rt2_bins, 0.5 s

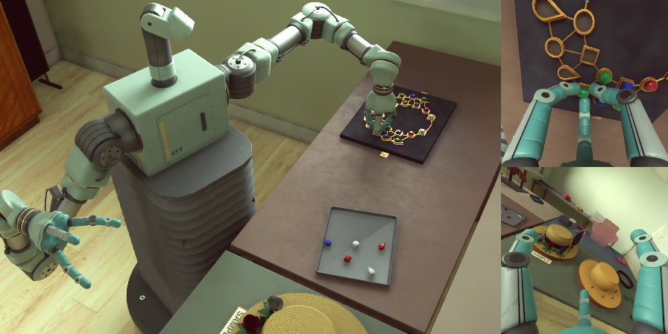R 314 -383 293, 90 43 -7, 43 -90 5, 142, tips 0 -82 147, 71 41 147, -71 41 147. L 248 604 36, 0 0 -100, 42 91 0, 15, tips 0 16 146, 15 -7 147, -12 -7 146. Base. Camera 1154 -557 1222, -60 43 -68, 62 78 -6

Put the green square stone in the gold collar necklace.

0 128 128 128 128 128 128 0 128 128 128 128 128 128 128 128 128 128 128 130 128 128 128 217 128 130 128 130 126 128 126 127 128 128 128 128
